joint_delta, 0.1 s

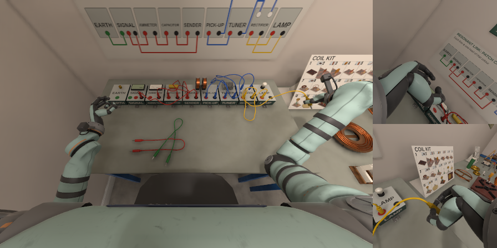R joints 29 15 46 111 40 -122 81, 456 -515 162, 40 25 -88, 33 -94 -11, 0, tips 15 29 89, 16 46 91, 5 38 52. L joints -15 24 4 131 15 -23 112, 434 291 199, 76 -65 0, -65 -76 0, 11, tips 15 -23 90, 14 -57 91, 5 -37 62. Torso joints 285. Base. Head 0 55. Camera 105 0 576, 50 0 -87, 0 -100 0

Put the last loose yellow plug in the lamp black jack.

R511500526492553556480499t504518490i504481484m500500500 L500500500500500500500501t500500500i499499500m500500499 B500500500 E500499
